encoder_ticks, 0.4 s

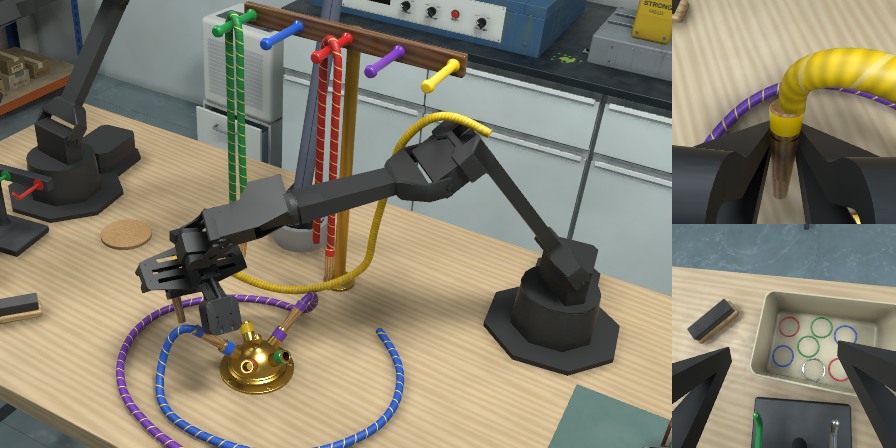R joints -15 -38 134 20 56 153, 323 -481 196, 52 16 -84, 11 -99 -11, 66. L joints 53 40 61 31 65 96, 340 -53 91, -21 -49 -84, -82 56 -12, 11. Camera 1164 497 862, -78 -29 -55, -38 93 5
1875,1620,3577,2278,2685,3785,66,2646,2501,2744,2403,2790,3145,11

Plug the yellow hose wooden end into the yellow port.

1875,1620,3577,2278,2685,3785,66,2688,2436,2828,2327,2929,3132,6
